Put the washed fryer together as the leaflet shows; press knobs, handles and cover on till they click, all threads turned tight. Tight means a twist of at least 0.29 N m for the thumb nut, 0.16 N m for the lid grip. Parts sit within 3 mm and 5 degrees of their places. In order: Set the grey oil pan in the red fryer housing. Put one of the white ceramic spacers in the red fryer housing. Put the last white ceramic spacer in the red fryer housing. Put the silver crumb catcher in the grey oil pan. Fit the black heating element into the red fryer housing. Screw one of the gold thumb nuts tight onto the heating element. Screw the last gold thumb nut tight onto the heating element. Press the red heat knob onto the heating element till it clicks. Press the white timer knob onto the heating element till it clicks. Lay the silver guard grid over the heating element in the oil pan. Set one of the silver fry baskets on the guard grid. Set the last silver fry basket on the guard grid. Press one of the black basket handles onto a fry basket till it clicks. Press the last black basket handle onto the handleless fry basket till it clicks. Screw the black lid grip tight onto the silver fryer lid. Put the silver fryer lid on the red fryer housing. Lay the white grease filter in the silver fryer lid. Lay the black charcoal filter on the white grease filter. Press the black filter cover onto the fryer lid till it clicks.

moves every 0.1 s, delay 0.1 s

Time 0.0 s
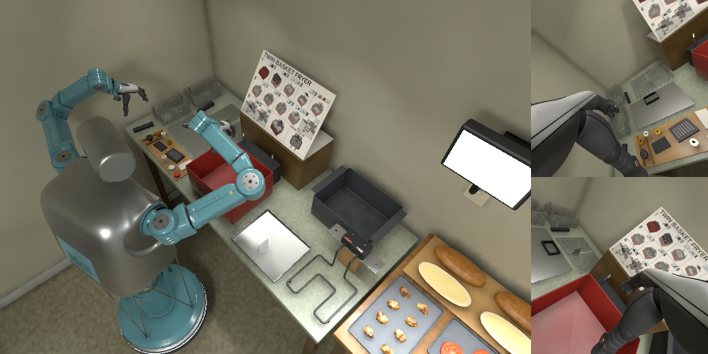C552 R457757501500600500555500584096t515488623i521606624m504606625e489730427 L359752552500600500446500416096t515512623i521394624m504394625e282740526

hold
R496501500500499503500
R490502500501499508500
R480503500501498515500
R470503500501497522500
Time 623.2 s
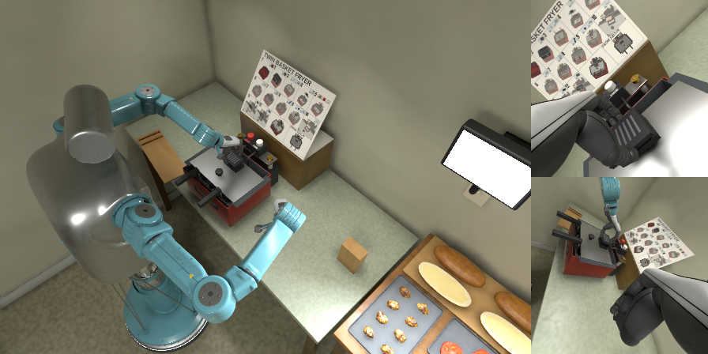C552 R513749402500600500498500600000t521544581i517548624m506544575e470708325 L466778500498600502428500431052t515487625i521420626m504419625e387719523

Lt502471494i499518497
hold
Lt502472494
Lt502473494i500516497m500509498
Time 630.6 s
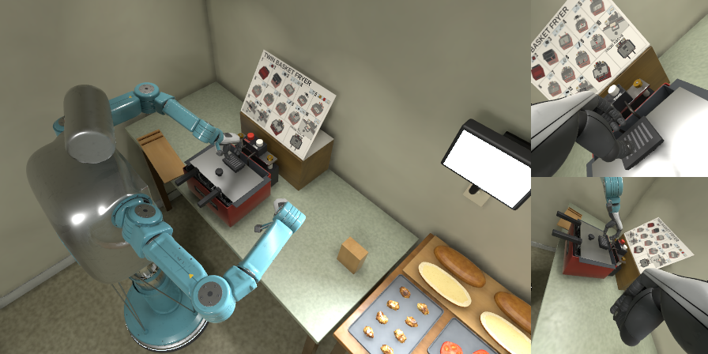C552 R513749403500600500498500600000t521544581i517548624m506544575e470708325 L466774500500600500428500431030t515475624i521431626m504431625e387718523

L497499503t500506500i500495500m500495500
L490498509500500499500t500511500i500489500m500489500
L480497518501501498500t500514500i500486500m500486500e478495518
L468497527502501498500e466493525
L461498532503501497500e457495528
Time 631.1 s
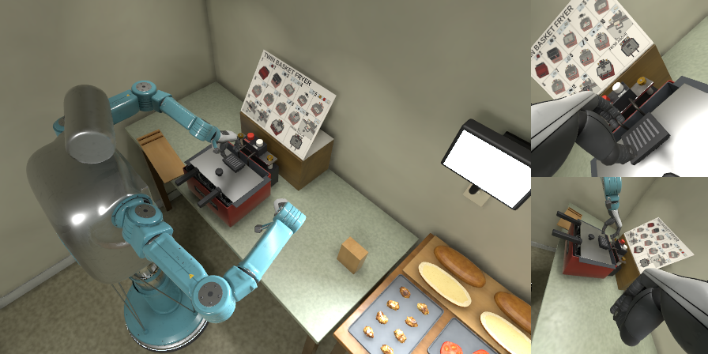C552 R513749402500600500498500600000t521544581i517548624m506544575e470708325 L462773504501600501427501431048t515485624i521421626m504421625e382717527

L457502534503502497500e450498527
L456504533503502498500
L454505531502501498500
L452506528502501497500
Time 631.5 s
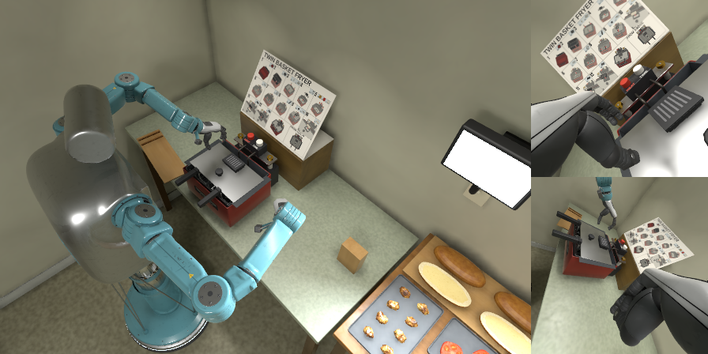C552 R513749403500600500498500600000t521544581i517548624m506544575e470708325 L445773518506600505426508433059t515490624i521416626m504416625e362716539

L451506524503502497500
L450510519503502497500e442500504
L449516514502501498500
L451522509502501498500
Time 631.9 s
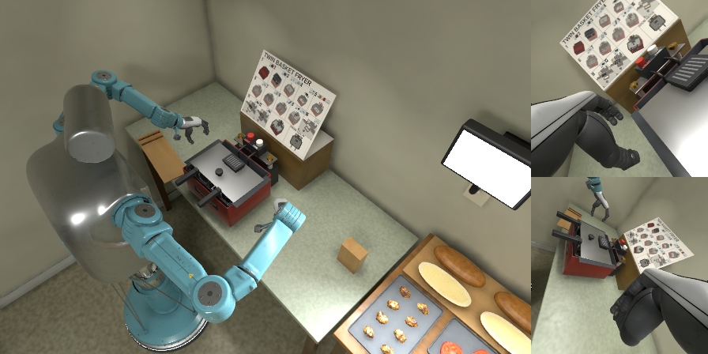C552 R512749403500600500498500600000t521544581i517548624m506544575e470708325 L424776529511599509425514436059t515490624i521416626m504416625e337717543

L454530505502501498500
L457534501502501498500
L457536499502501498500
L457536498502501498500
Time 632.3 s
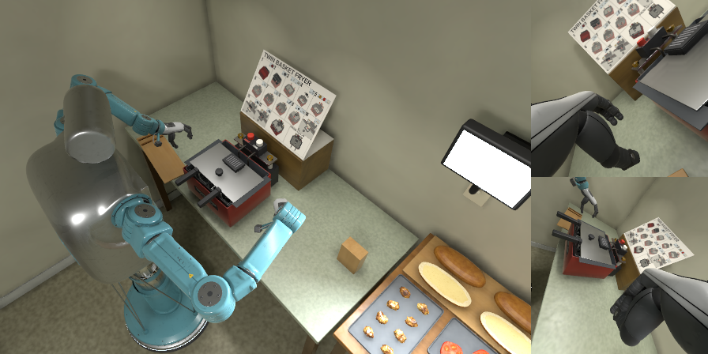C552 R512749403500600500498500600000t521544581i517548624m506544575e470708325 L404788531514598512424519437059t515490624i521416626m504416625e316720540

L458536497502502497500
L458536497502502497500
L458536497502501498500
L458535496502501498500
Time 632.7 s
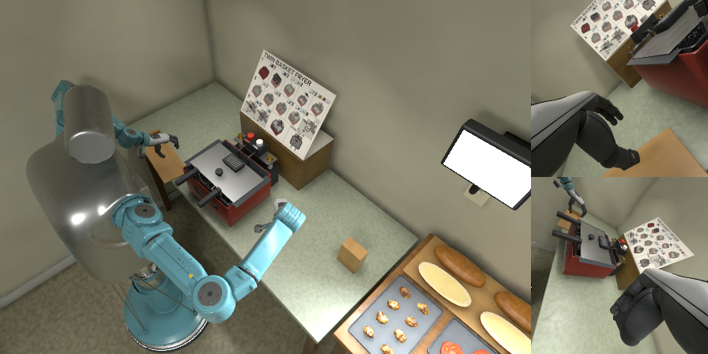C552 R512749403500600500498500600000t521544581i517548624m506544575e470708325 L386803531519597514424523439059t515490624i521416626m504416625e302723534

L458535496502501497500
L468527496502501498500
L485513498501501499500
hold
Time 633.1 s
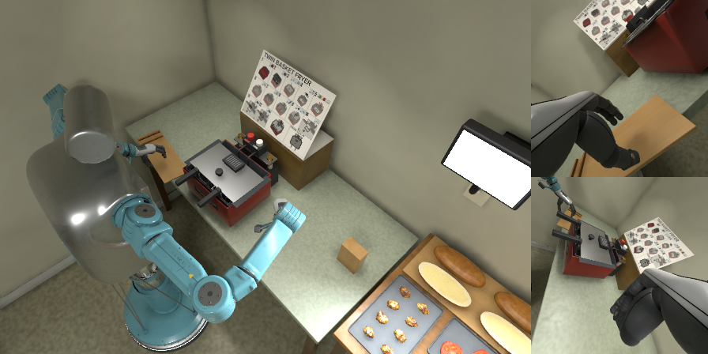C552 R512749403500600500498500600000t521544581i517548624m506544575e470708325 L370817529522596516424527441059t515490624i521416626m504416625e296724530

L500500500
hold
hold
L501504500e506502503
L501510500
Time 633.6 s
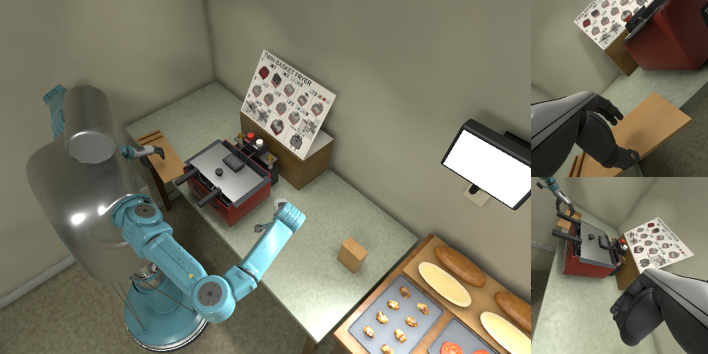C552 R512749403500600500498500600000t521544581i517548624m506544575e470708325 L369818529522596517424528442059t515490624i521416626m504416625e296724530

L501518501
L501523501
L506517504
L511507507
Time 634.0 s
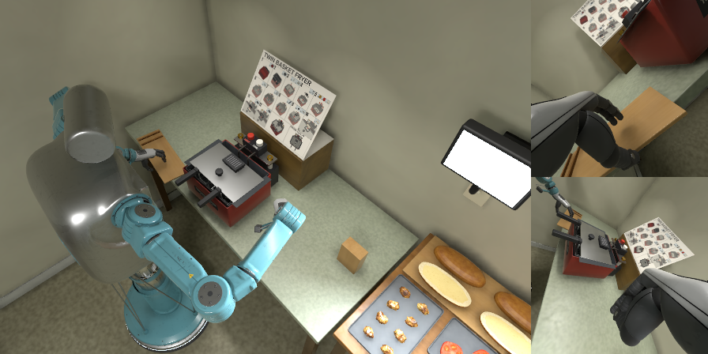C552 R513749403500600500498500600000t521544581i517548624m506544575e470708325 L369824529522596516424528442059t515490624i521416626m504416625e301729531

L513502509500500501500
L513501510
L514500510
L513498508
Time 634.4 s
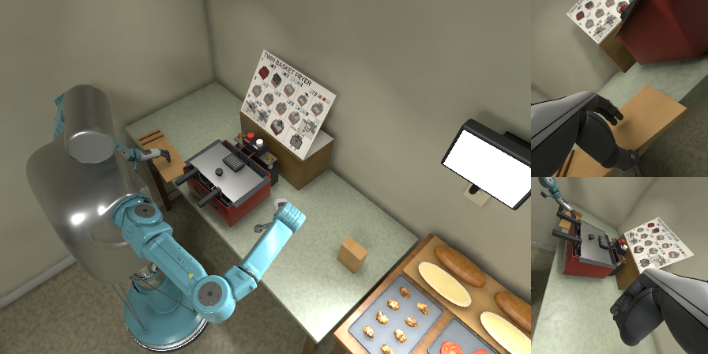C552 R513749402500600500498500600000t521544581i517548624m506544575e470708325 L374826532521596516423527442060t515491624i521416626m504416625e304731533

L505490503
L497483498
L495486497
hold
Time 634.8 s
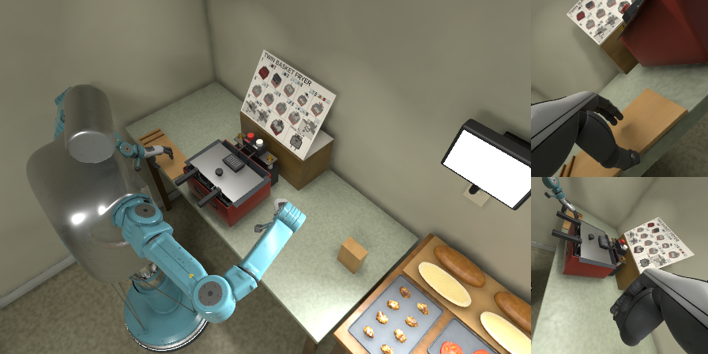C552 R513749403500600500498500600000t521544581i517548624m506544575e470708325 L376823534521596517423527442060t515491624i521416626m504416625e303729533

hold
hold
L501492501
L502483502
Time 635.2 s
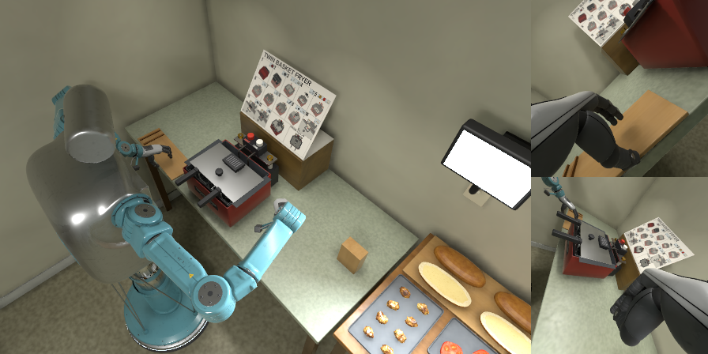C552 R513749403500600500498500600000t521544581i517548624m506544575e470708325 L376821534522596517423527442060t515491624i521416626m504416625e302728533

L505469503
L507459505
L509453506
L509451506
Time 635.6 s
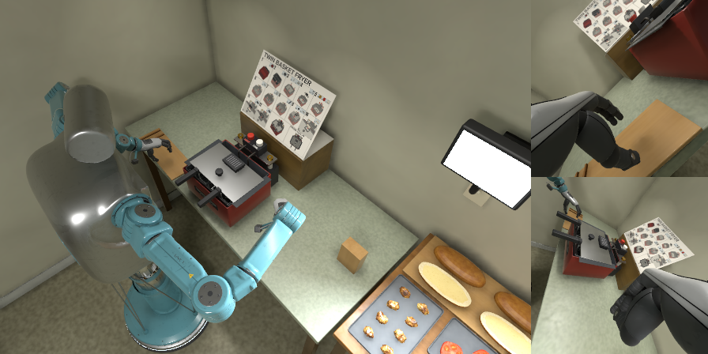C552 R513749403500600500498500600000t521544581i517548624m506544575e470708325 L378809535521596517424527442060t515491624i521416626m504416625e297721531

L509451505500500499500
L507455505
L505472503
L502490501
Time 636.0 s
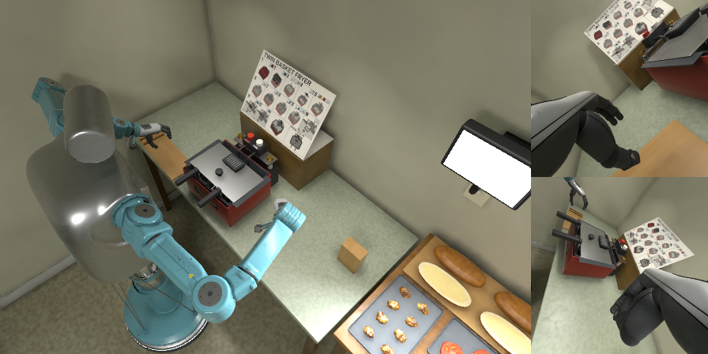C552 R513749403500600500498500600000t521544581i517548624m506544575e470708325 L381789537522596517424528441060t515491624i521416626m504416625e290713527

hold
hold
hold
hold
Rt500500502i500503501
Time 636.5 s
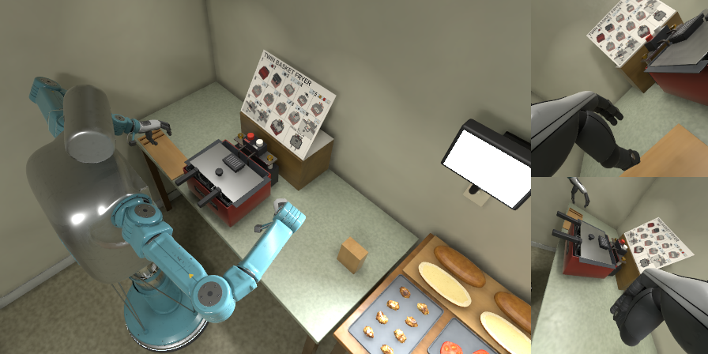C552 R513749403500600500498500600000t521544581i517548624m506544575e470708325 L382786538522596517424528441060t515491624i521416626m504416625e289712526

Rt499498517i499517504m500500511
Rt497481538i500538504m499509531
Rt496458541i502544501m498537547
Rt496448525i505541496m498560538
Ri504525495m499546519
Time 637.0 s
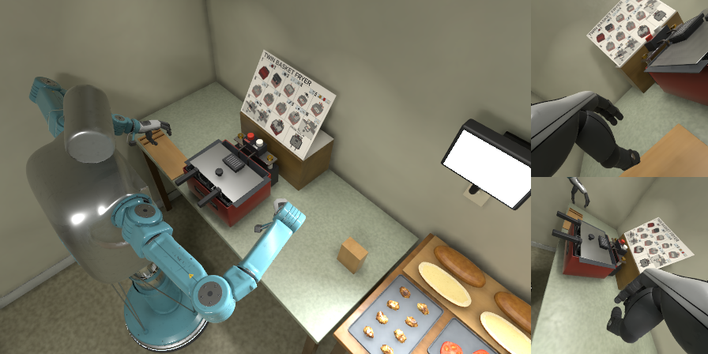C552 R513749403500600500498500600023t518529617i517581629m505552606e470708325 L382787538522596517424528441060t515491624i521416626m504416625e289712527

Rt499480498m500528502
Rt499492498m500512499
Rm500508500
Rt500498500
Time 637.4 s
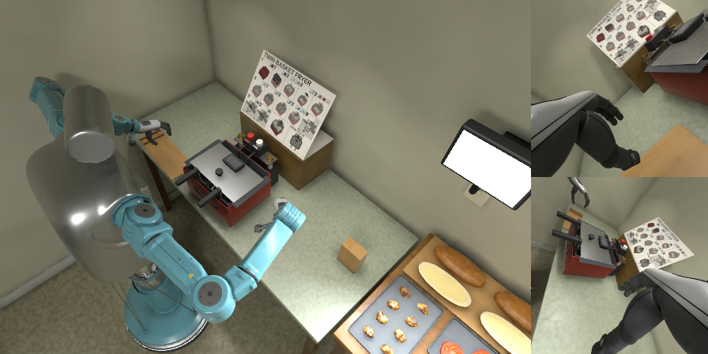C552 R513749403500600500498500600096t515490623i521603625m504602625e470708325 L382787538522596517424528441060t515491624i521416626m504416625e289712527

hold
hold
hold
hold
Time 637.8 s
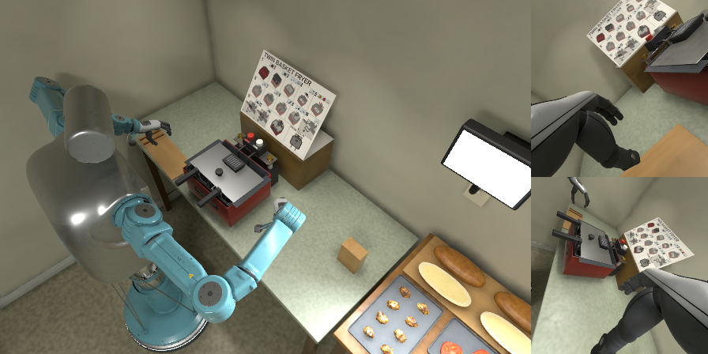C552 R513749403500600500498500600096t515487623i521604625m504606625e470708325 L382787538522596517424528441060t515491624i521416626m504416625e289712527

hold
hold
hold
hold
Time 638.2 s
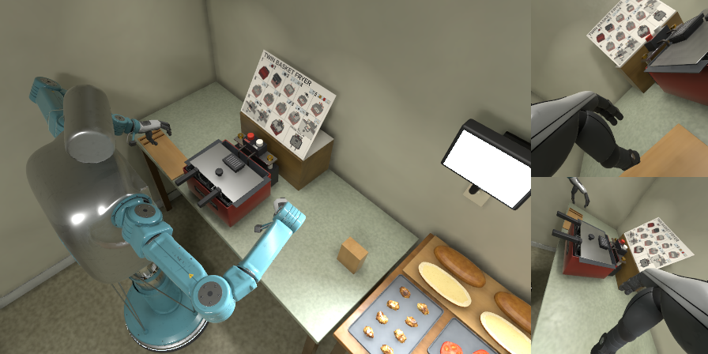C552 R513749403500600500498500600096t515488623i521604625m504606625e470708325 L382787538522596517424528441060t515491624i521416626m504416625e289712527

hold
hold
hold
hold
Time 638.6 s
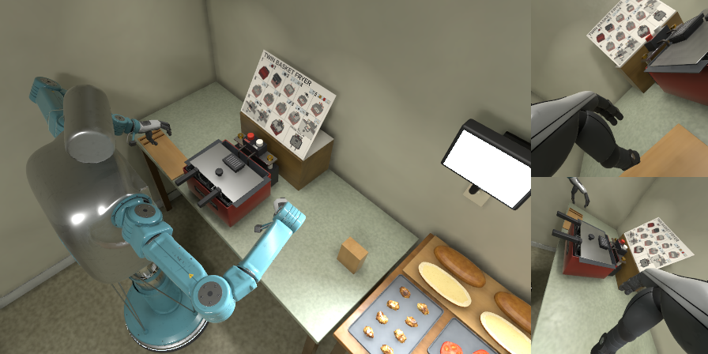C552 R513749403500600500498500600096t515488623i521604625m504606625e470708325 L382787538522596517424528441060t515491624i521416626m504416625e289712527

done
